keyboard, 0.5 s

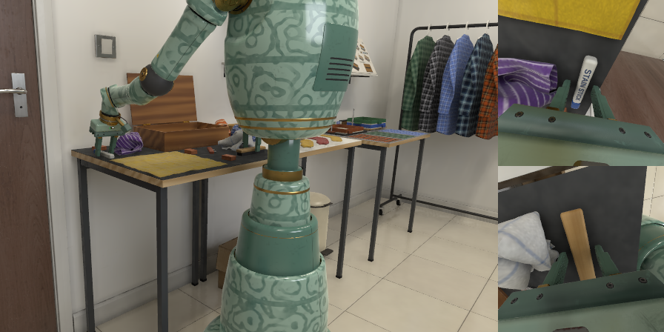R 21 269 1532, -1 100 0, 76 0 -65, 52. L -507 277 1366, -25 94 22, -69 -1 -73, 40. Base. Camera 1094, 1 22 98, 100 -4 0

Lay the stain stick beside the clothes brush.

L> f2
